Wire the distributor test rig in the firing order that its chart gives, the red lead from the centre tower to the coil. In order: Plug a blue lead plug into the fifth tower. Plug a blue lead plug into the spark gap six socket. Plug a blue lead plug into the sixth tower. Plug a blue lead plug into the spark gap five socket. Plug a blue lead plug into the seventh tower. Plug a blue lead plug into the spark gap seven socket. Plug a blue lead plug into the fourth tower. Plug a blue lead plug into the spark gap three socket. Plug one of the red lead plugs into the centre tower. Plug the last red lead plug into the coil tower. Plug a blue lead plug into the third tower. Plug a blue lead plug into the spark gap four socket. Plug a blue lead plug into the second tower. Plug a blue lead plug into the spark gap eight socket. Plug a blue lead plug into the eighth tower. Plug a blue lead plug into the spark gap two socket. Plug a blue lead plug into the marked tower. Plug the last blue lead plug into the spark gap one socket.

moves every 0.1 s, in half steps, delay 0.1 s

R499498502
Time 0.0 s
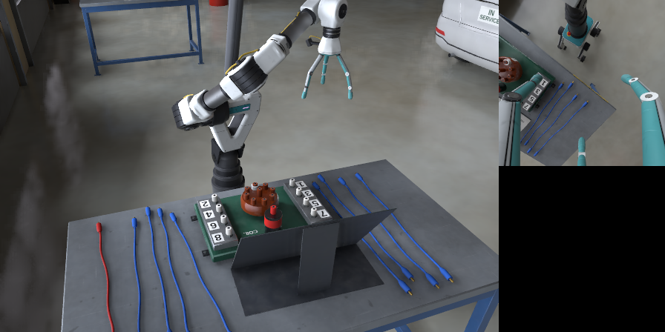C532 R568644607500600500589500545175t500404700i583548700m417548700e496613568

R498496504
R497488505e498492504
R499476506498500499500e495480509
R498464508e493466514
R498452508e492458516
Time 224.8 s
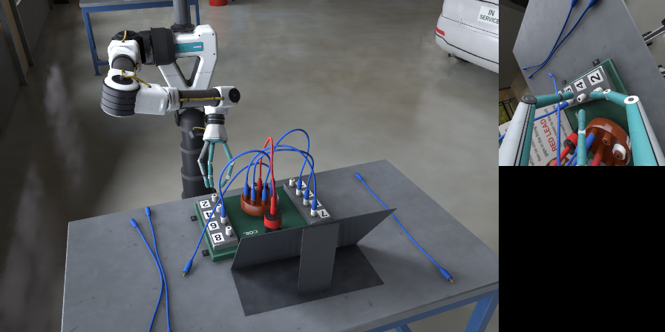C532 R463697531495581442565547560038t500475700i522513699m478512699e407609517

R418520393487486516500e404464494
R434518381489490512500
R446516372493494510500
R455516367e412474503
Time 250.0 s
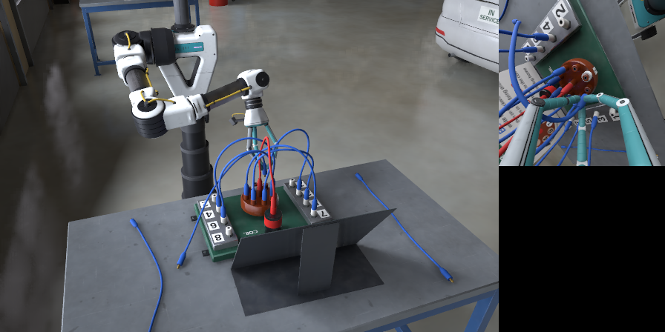C532 R508689545514591461568519571011t500490698i509505698m487508699e424630525

Rt498520492
R501500503498500499500t498520492i478488489
Rt498519493i478488490
Rt498519493m530481485
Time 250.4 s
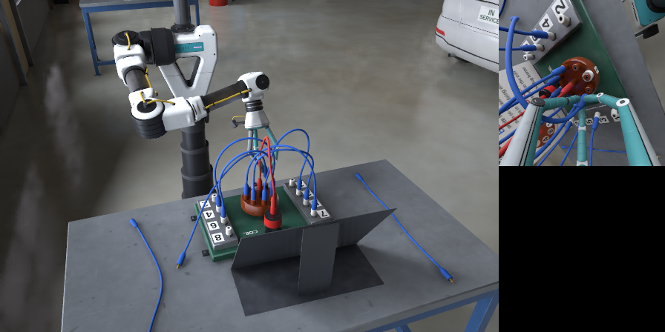C532 R509690544515591461568519571011t500490698i509505698m487508698e423630525

Rt498519493
Rt498520493
Rt498520492
Rt498520492
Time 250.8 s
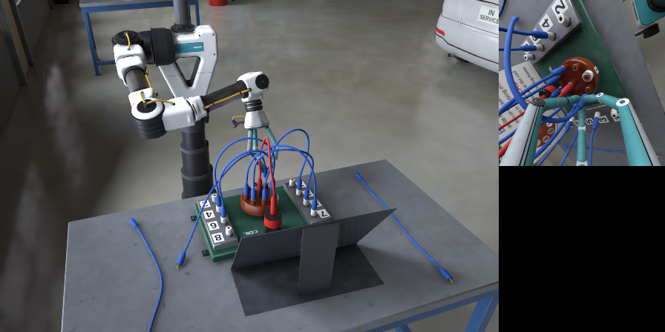C532 R509690545515591461568519571011t500490699i509505698m487508698e423630525

Rt498520492
Rt498520492
R502508501502502505500t498520492m530481485
R503518499505504512500t498520492i478489490
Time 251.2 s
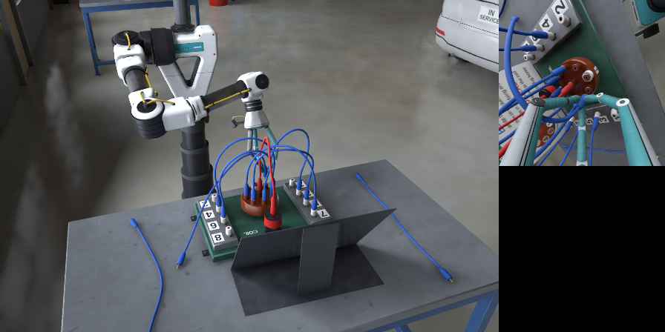C532 R509690545515591461568519571011t500490699i509505698m487508698e423630525

R505524498505504512500t498520492
R508520498504504509500t498520492
R507516499t498520492
R505512498t498520492
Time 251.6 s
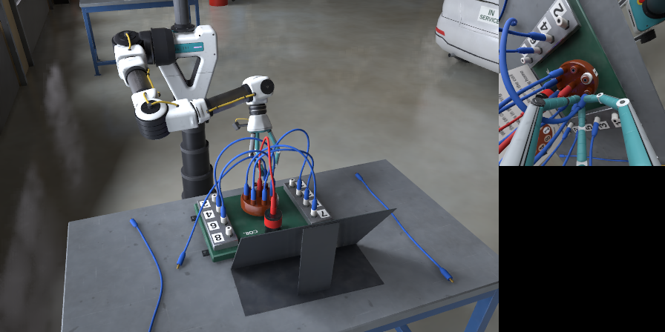C532 R509694544509592463569521570011t500490699i509506698m487508699e425631526

R505512498t498520492
R504512500t498520492
R504510502t498520492
Rt498520492m530481485
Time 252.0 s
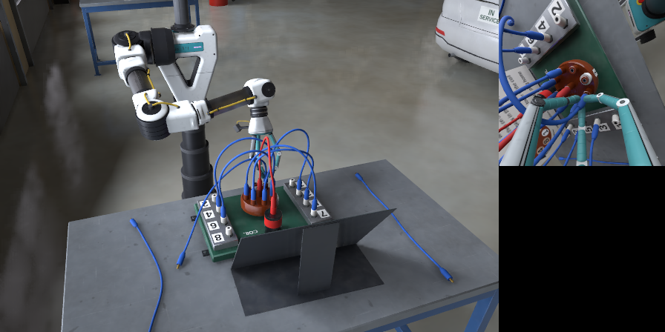C532 R509696544509593463569521569011t500490699i509505698m486508699e426632527

Rt498520492
Rt498520492
Rt498520492
Rt498520492
R502500501498500499500t498524489i474486487m539476477
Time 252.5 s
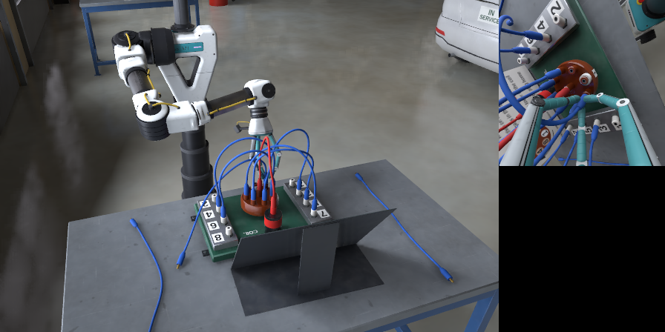C532 R509696544509593463569521569011t500490699i509505698m486508699e426633527

R499500502497500496500t498526489i472485486m541475476
R498504504497500494500t498526488i471485485m540475476
R498510504498500495500t498526489m537477479
R501516503t498526489i471485486
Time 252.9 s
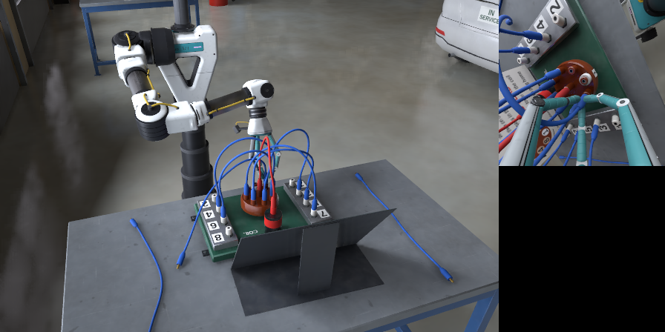C532 R509696544510592462569520569011t500491698i508505698m487508698e425633527

R501520503t498526489i472485486
R501526503t498526489
R501528503t498526489
R502530501t498526489i475484487m540479479
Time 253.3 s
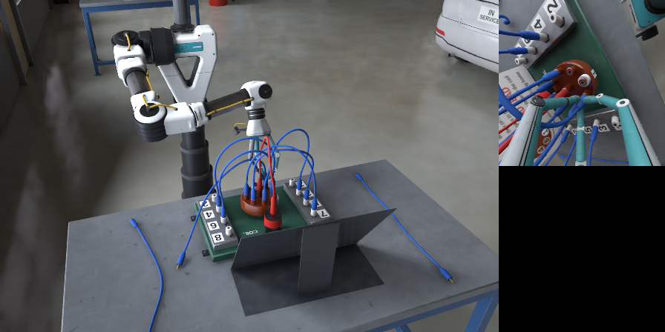C532 R509698544511592462569520569010t500491698i506506697m484506698e424634527

R504524502t500527488i470480483m539482482
R502522501
R503514499
R503506499
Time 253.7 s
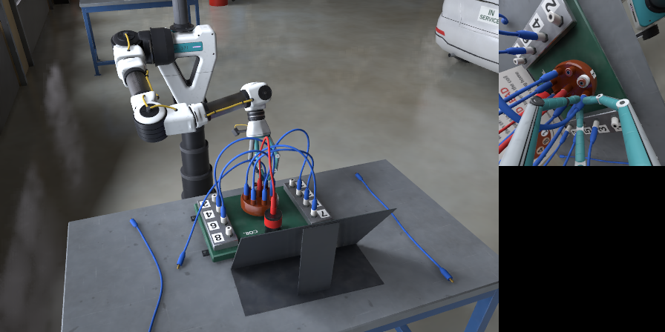C532 R509699544512592462570520569010t500491698i505505696m483505699e424635527

R504498497
R503494499
hold
hold
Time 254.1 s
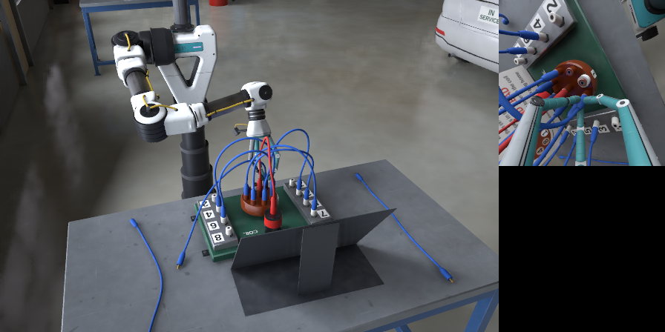C532 R509698544511592462569520569010t500491697i506506697m484506699e424634527

Rt500524490i472481484m535482483
R504500502t500511496i487491494m516491494
Rt500499500i500500501m500500501
Rt500499500i501501500m499501500
R500492509t500499500i501501500m499501500
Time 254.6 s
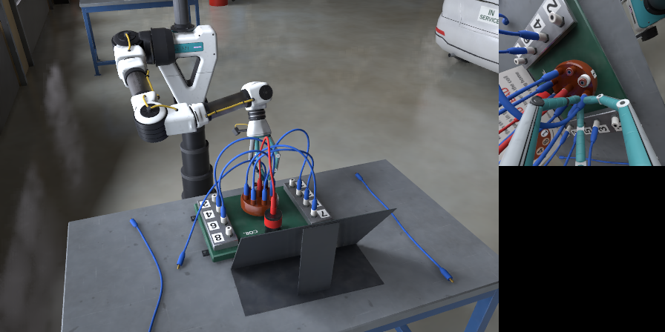C532 R509698544511592462569520569014t500489698i507507698m483506700e424634527

R496484520t500499499i501501499m499501499e502490496
R487470538t500497500i503501500m498502500
R478462550t500498500i502501500
R458466541495498504500t500491501i509504501m495504500
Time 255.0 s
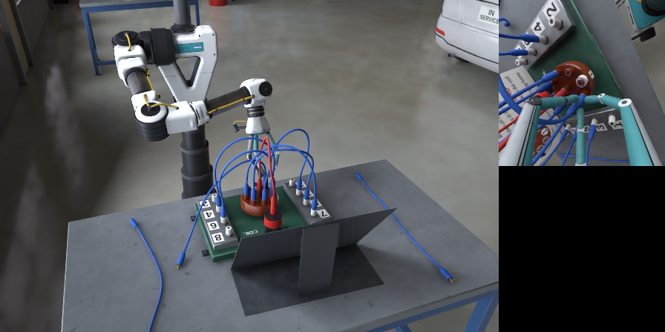C532 R507695549511592462569520569020t500486698i510509698m480509699e425633527

R441478518493496510500t500490501i510504501m496504500
R416496487490494515500t500491501i509503501m499503500
R402510464488494519500t500496501i505501501
R389520448485494519500
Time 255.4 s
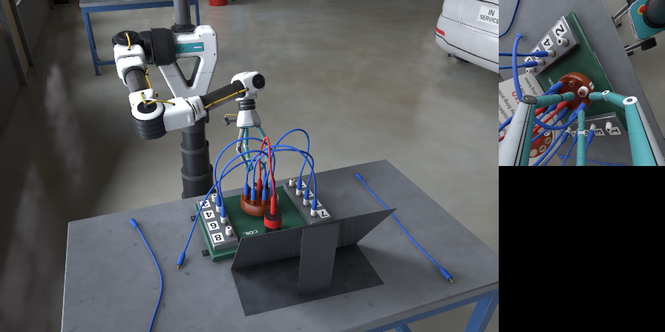C532 R495693548507591458566527570037t500476699i520512699m478513699e420631524

R386522442484492521500
R383522438483492523500i501500500
R386522437485492524500e414474479
R386524437485492524500e415470482
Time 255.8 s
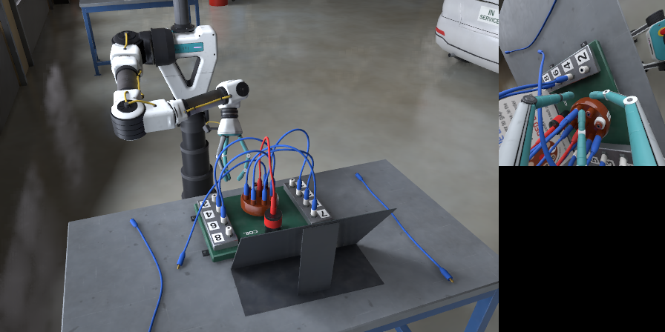C532 R478696539500587451560539570037t500475699i521512700m478513699e409629521

R386524437485494524500e414472486
R387524436485494524500e413470488
R390522430485494524500
R396522422488494523500
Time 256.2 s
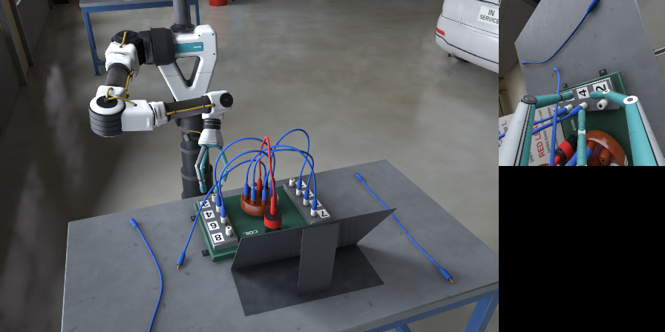C532 R458700527491582444551552568038t500475699i522512699m478513699e395624518

R403520415490494519500
R415518405493496514500
R425514394
R442510383e409466513
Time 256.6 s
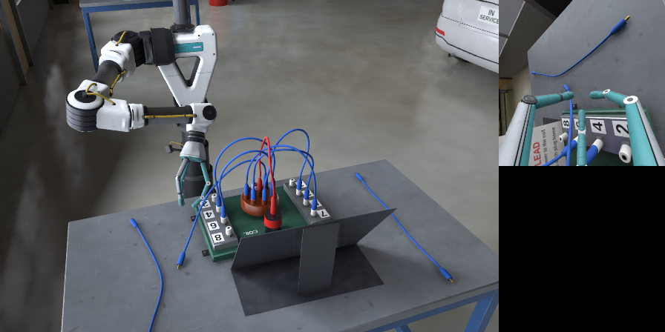C532 R442703512485578439543561567038t500475699i522512699m478513699e380619518

R457508376e425466513
R474506373
R487504380
R498506410
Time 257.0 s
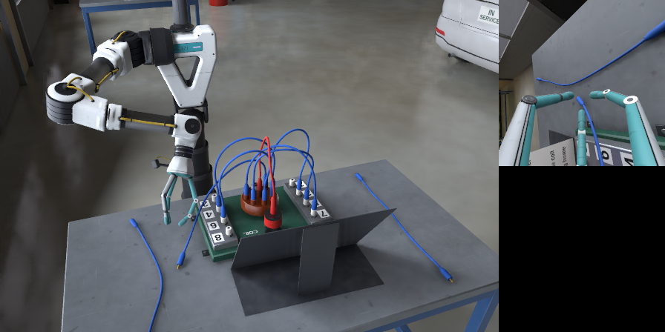C532 R435705492484578439543561567038t500475699i522512699m478513699e367614519

R506508446
R514514491
R517516523
R517514536
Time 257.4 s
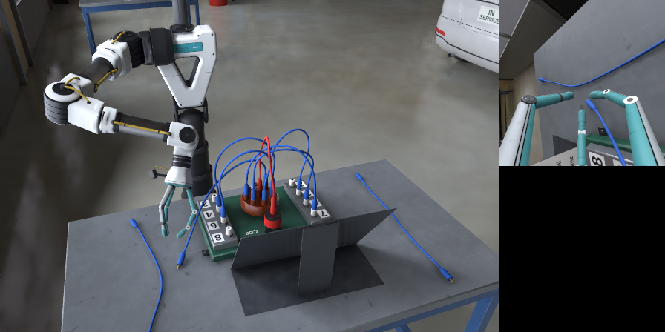C532 R436707484484577439542561567038t500475699i522512699m478513699e367615520

R514510534
hold
hold
hold
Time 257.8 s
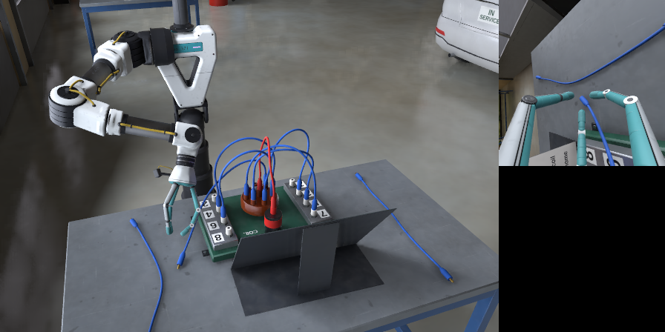C532 R438709487484577439543561567038t500475699i522512699m478513699e368617519

R501498503
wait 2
R504506493499498502500
R508516481499496502500
R513532462500494500500e507508499
R519544447500490500500
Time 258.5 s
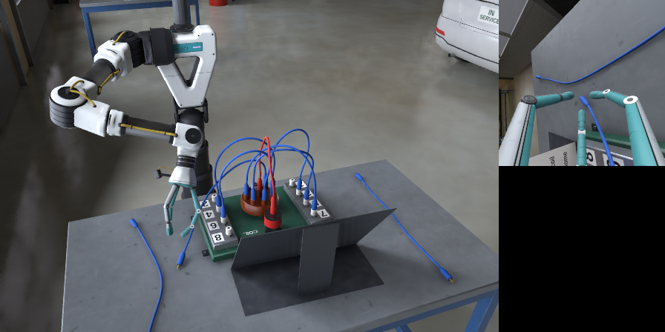C532 R438710486484577438542562567038t500475699i522512699m478513699e369617519

R521554443501490498500
R521560452501490498500t500502500i498499500m502499500
R516558474501492498500t500503499i496498499m504498499
R513550493t500508498i490494497m510494497
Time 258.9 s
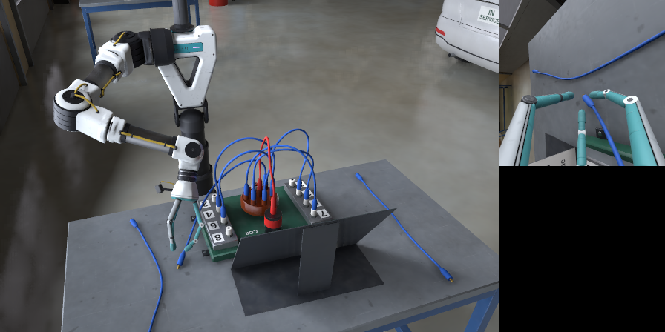C532 R441718478488578438539561569037t500476699i521512699m478512699e371620519

R508538506t500501500i498499500m502499500
R506524510t500504500i495497499m506497499
Rt500497502i505503502m496503502
Rt500497501m496502501
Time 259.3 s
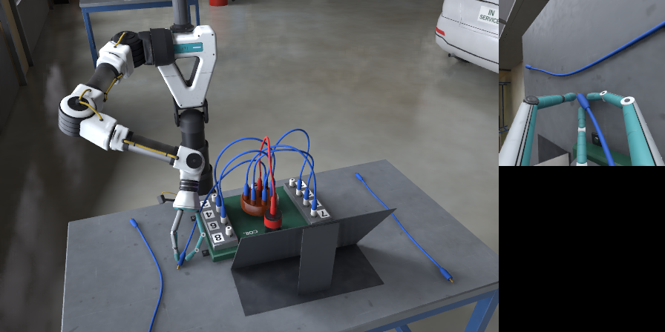C532 R443726477489578438537561570024t500480699i515509698m484509698e373625520

hold
Rt500504500i498499501m502499501
Ri496498500m504498500
Rt500505500i496498500m504498500
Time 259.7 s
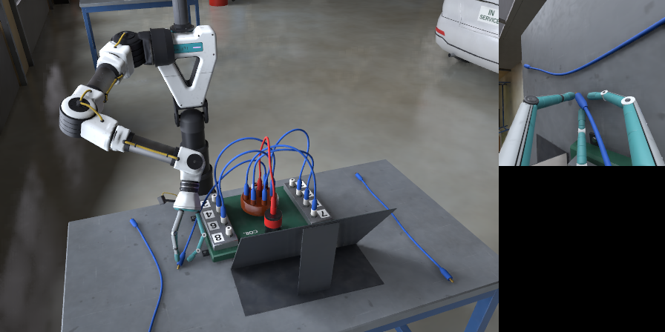C532 R443727477489578438537561570027t500481700i517509700m482510700e373625520

Rt500505500i495498500m505497500
R502498501t500505500i496498500
Rt500500499i496498500m505497500
Rt500503499i497498499m504498499
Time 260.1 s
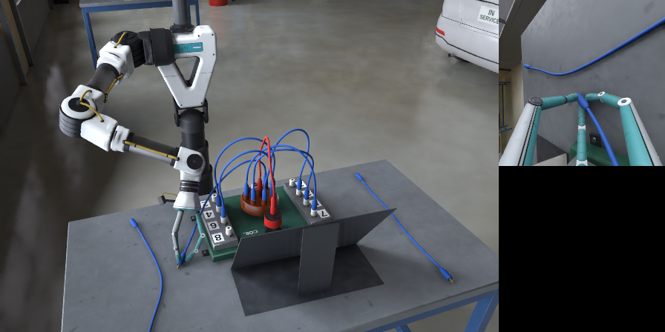C532 R443727477489578438537561570017t500485700i512507700m487508700e373625520

Rt500508497i491495496m510494496
Rt500514495i485492493m515491493
Rt500515495i483491492m517490492
R501496503i483491493
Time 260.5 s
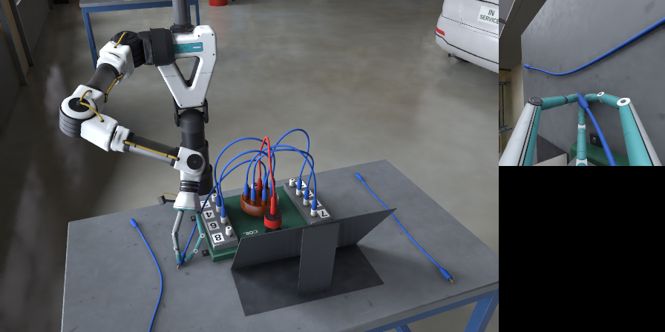C532 R443727477489578438537561570014t500487699i511506699m488506700e373625520

R501486503t500513496m517491493
R501474503m517492493e496484498
R501456503i483490493e493470496
R503444504
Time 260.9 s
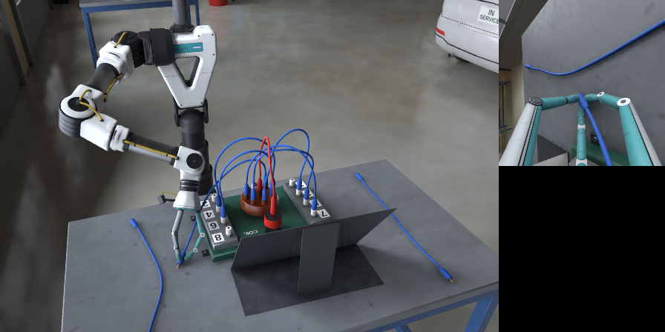C532 R443725477489578438537561570013t500488698i511506699m488506699e373624520

R501454503
hold
R501490503t500510497i483491493m518492493
hold
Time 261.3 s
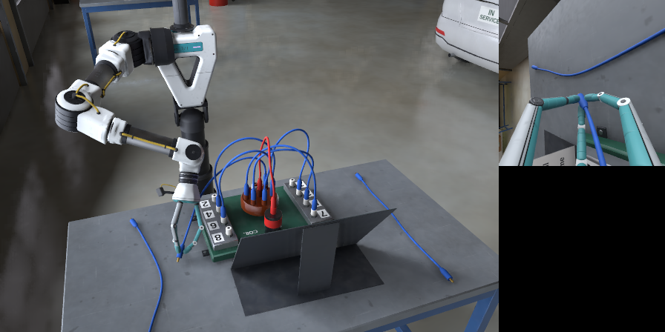C532 R443718477490578438537561570012t500489698i511506699m489506699e372620519

hold
R505488498504500500500
R513480493512500499500
R523464483522498496500i482492493m519493493
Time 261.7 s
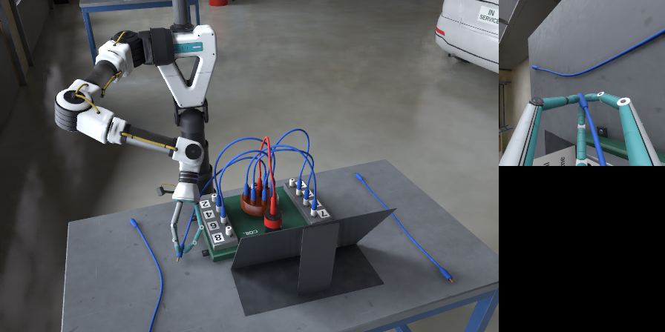C532 R443718477489578438537560570012t500489698i511506699m489506699e372620519

R534454479532496492500
R540442476540496489500
R548436478544496489500
R555436486545496488500
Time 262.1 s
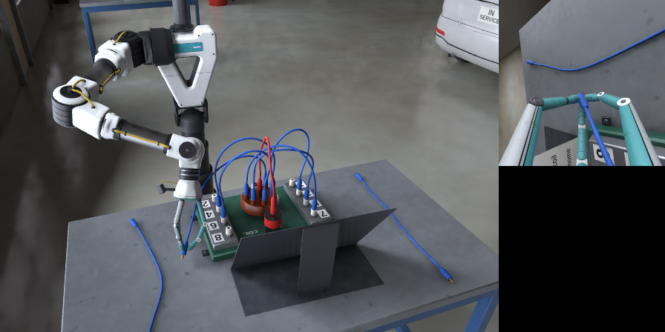C532 R447712475492587451538548579012t500489698i511506699m489507699e371616519

R559440495546494486500
R560444507546494486500
R559446513546494486500
R560452523546496486500
